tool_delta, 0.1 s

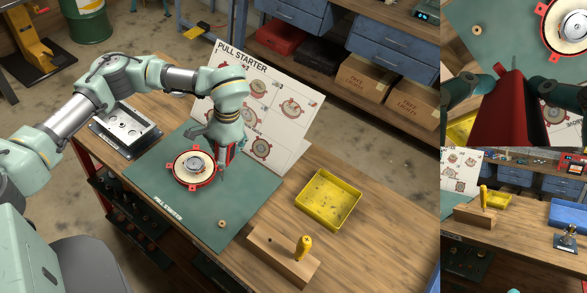R 142 638 -132, 42 12 90, 82 38 -43, 142, tips 0 -82 147, 71 41 147, -71 41 147. L 30 712 537, -1 100 -1, -79 0 62, 39, tips 0 23 145, 23 -14 146, -28 -13 146. Base. Camera 950, 2 78 62, 100 -3 0

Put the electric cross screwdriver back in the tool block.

R500500500 L512443498501500504485t500478489i471518483m533515483 B500500500
